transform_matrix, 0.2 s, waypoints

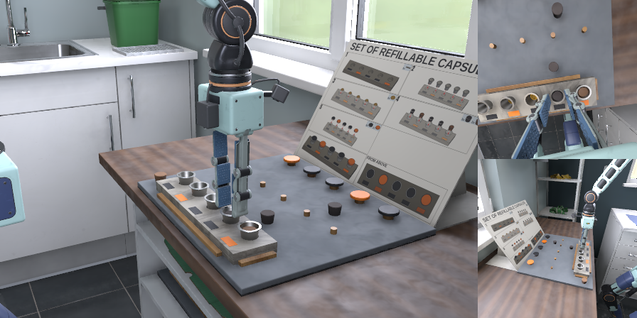R 407 -136 71, 0 0 -100, -1 -100 0, 36. Camera -34 -797 424, 53 77 -34, 82 -57 0
matrix: 1.000 -0.006 0.003 0.407 -0.006 -1.000 0.000 -0.136 0.003 0.000 -1.000 0.071; gripper: 0.036

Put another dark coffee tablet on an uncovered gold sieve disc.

matrix: 1.000 0.000 0.000 0.407 0.000 -1.000 0.000 -0.136 0.000 0.000 -1.000 0.077
